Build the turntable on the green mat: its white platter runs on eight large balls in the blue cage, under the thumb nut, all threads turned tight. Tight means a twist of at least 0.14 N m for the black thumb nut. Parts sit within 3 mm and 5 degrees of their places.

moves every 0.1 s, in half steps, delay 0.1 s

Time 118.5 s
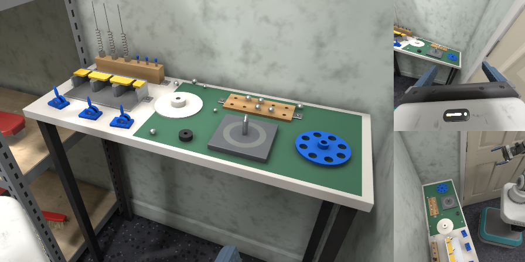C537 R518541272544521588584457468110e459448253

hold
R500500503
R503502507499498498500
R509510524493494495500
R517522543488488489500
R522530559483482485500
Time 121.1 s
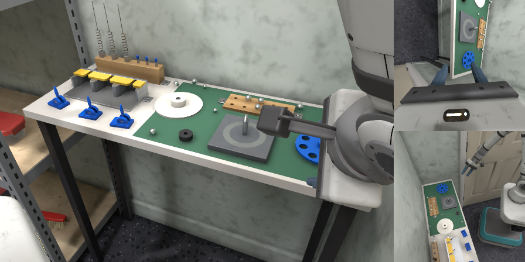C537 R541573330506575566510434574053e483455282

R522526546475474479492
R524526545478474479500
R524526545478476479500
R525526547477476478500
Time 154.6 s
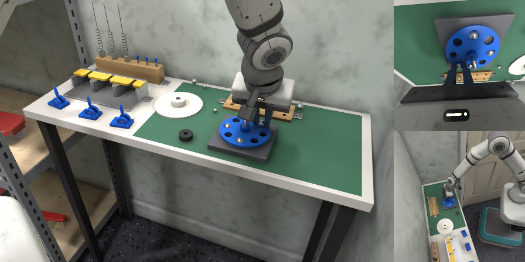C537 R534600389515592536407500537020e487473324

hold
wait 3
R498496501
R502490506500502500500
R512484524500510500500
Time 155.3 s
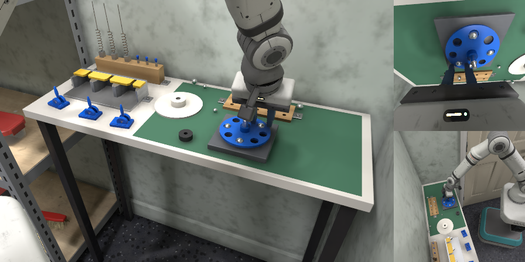C537 R534599389515592536407500537024e486473324

R522482544500518500500
R528490557502526499500
R531498557503530497500
R526504551504526499500
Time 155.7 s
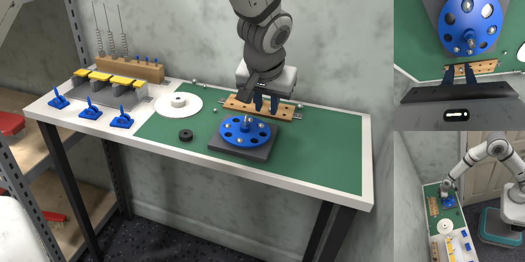C537 R540597401522591534416500554024e486476329

R520506541503520500500
R514506527500514500500
R509502518500508500500
R506502511502504499500
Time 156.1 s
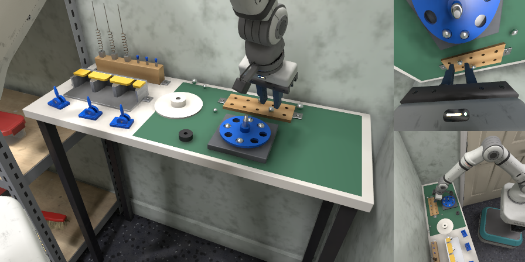C537 R542598406524591532420500560024e487480333

R504500505502502499500
hold
hold
R501506502
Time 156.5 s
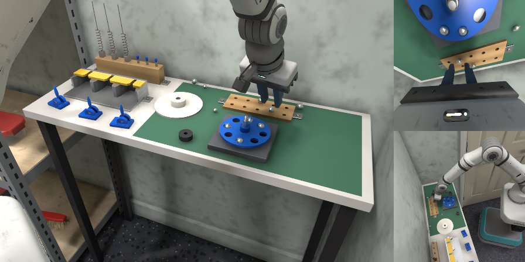C537 R543598407525591533421500561024e487481334

R502514506
R506526511
R509532511
R506524508
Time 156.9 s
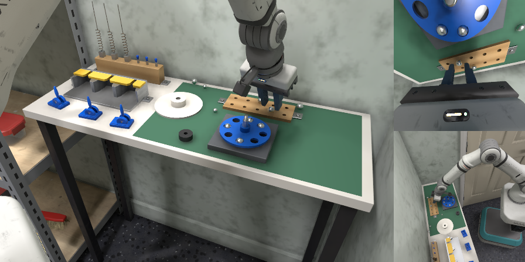C537 R544603408525591533421500561024e488484336

R503512503
R501502502
hold
hold
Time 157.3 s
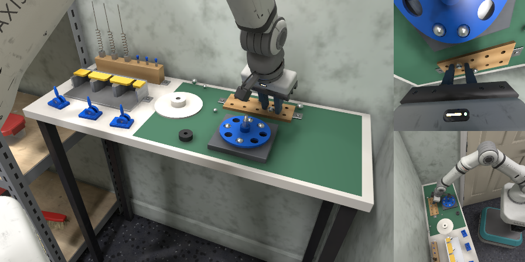C537 R544604409525591533421500561024e489486337

R499498498500500500476
hold
hold
R500500500
hold
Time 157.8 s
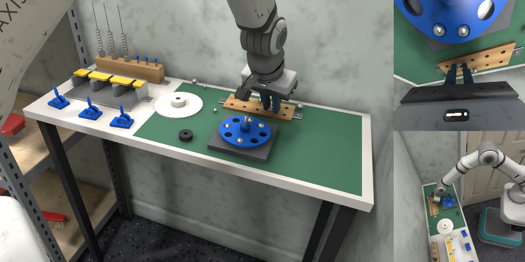C537 R544604409525591533421500561014e489486337

hold
R499496498
R497488493500502500500
R486470473500508500500
R476454448498514501500
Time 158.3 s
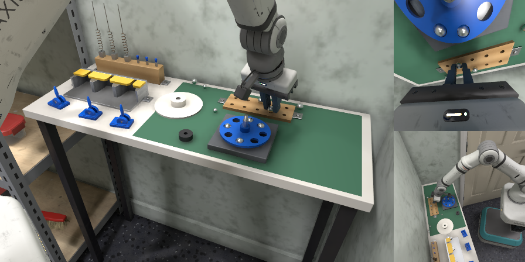C537 R543602407526591532422500563014e488483335

R464446424498524501500
R459450407497530503500
R453460400497534503500
R455472400497532503500
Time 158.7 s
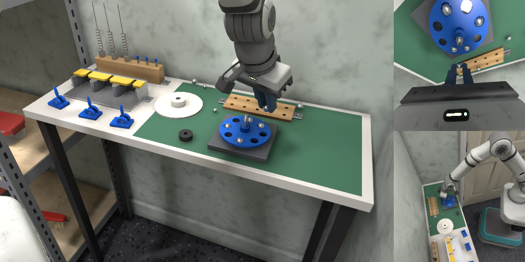C537 R535592389530592526436500576014e480469325

R462500418498526504500
R471528439498520504500
R484542464498514501500
R492540483
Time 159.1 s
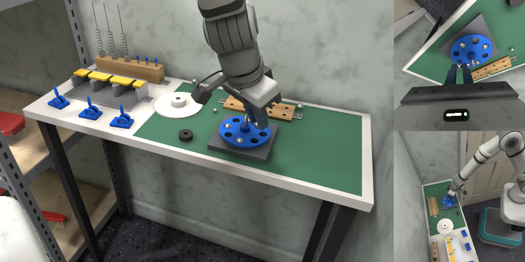C537 R529596376532592520448500586014e477465321

R496528495
R499518498498502501500
R502508499
R500504500
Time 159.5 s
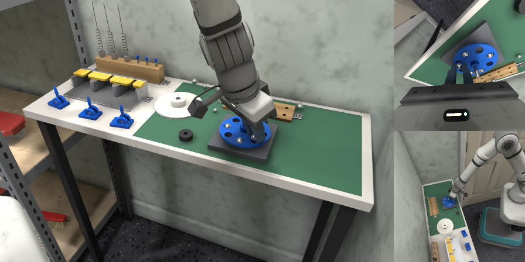C537 R529599375532593519449500586014e479468323

hold
R500500500
hold
hold
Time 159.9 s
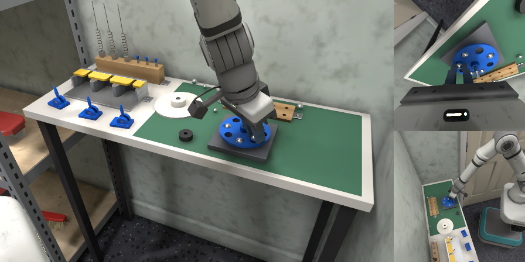C537 R529600375532593519449500586014e479468323

R500500500500500500510
hold
hold
hold
hold
